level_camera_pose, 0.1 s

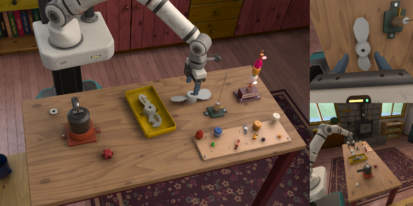R 242 1101 1132, 1 100 0, 31 -1 -95, 68. Camera 1176, 5 73 68, 100 -7 0
R560775533501600500531499405068

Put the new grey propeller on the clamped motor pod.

R560775533501600499532499405068
